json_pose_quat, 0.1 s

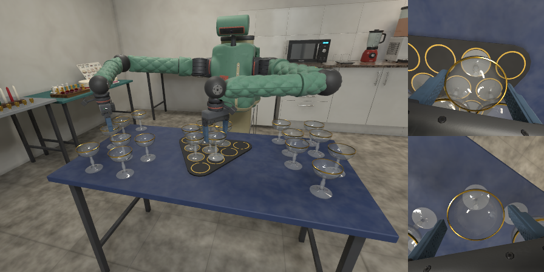R 786 -519 839, 0 0 -100, -69 -72 0, 102. L 802 49 846, 0 0 -100, 79 -61 0, 91. Base. Camera 1589 241 1220, -87 -27 -42, -28 96 -3
{"right": {"position": [0.786, -0.519, 0.839], "rotation": [0.001, -0.927, 0.374, 0.002], "gripper": 0.102}, "left": {"position": [0.802, 0.049, 0.846], "rotation": [0.000, 0.898, 0.440, 0.001], "gripper": 0.091}, "base": [0.000, 0.000, 0.000]}

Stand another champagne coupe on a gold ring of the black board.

{"right": {"position": [0.786, -0.519, 0.828], "rotation": [0.001, -0.927, 0.374, 0.001]}, "left": {"position": [0.803, 0.050, 0.834], "gripper": 0.086}}
